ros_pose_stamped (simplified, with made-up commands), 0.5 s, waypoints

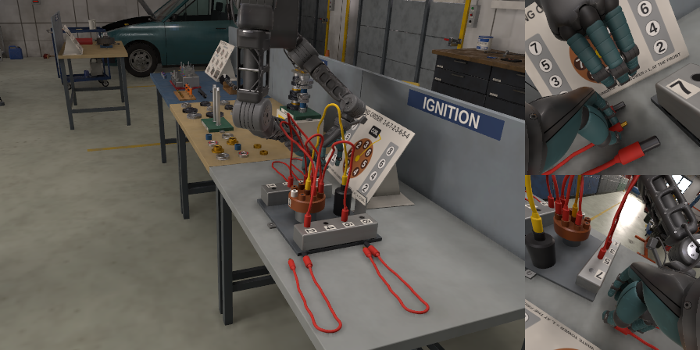R -254 26 901, -13 8 -99, 97 23 -10, 29, tips 15 25 124, 21 69 125, 4 69 125, -12 69 122. L -197 -31 816, -3 13 -99, 97 23 0, 13, tips 15 -32 125, 21 -61 126, 4 -60 125, -12 -61 121. Base. Camera 101 1534 1500, -6 -92 -39, -100 6 2
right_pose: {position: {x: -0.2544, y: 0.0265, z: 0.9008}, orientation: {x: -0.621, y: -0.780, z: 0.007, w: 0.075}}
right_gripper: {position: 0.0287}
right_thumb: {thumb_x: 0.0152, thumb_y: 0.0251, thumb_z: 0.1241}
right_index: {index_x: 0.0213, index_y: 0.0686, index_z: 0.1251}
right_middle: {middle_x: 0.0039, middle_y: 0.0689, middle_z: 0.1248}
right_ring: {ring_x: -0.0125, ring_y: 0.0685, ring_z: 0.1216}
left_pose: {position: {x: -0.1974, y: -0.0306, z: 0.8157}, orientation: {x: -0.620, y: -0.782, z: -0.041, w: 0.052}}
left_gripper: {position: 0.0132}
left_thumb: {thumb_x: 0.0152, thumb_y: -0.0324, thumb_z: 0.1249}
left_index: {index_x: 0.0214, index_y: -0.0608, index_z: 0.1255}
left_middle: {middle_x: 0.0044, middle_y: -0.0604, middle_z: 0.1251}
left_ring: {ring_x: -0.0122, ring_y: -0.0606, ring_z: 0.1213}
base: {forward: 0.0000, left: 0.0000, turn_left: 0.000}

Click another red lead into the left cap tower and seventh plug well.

right_pose: {position: {x: -0.2535, y: 0.0265, z: 0.9007}, orientation: {x: -0.621, y: -0.780, z: 0.007, w: 0.075}}
right_thumb: {thumb_x: 0.0151, thumb_y: 0.0252, thumb_z: 0.1241}
right_index: {index_x: 0.0213, index_y: 0.0686, index_z: 0.1252}
right_middle: {middle_x: 0.0040, middle_y: 0.0691, middle_z: 0.1251}
right_ring: {ring_x: -0.0125, ring_y: 0.0686, ring_z: 0.1218}
left_pose: {position: {x: -0.1940, y: -0.0288, z: 0.8181}, orientation: {x: -0.619, y: -0.782, z: -0.046, w: 0.050}}
left_gripper: {position: 0.0000}
left_thumb: {thumb_x: 0.0172, thumb_y: -0.0550, thumb_z: 0.1165}
left_index: {index_x: 0.0198, index_y: -0.0489, index_z: 0.1213}
left_middle: {middle_x: 0.0044, middle_y: -0.0557, middle_z: 0.1227}
left_ring: {ring_x: -0.0122, ring_y: -0.0563, ring_z: 0.1213}
base: {forward: 0.0001, left: 0.0000, turn_left: 0.000}
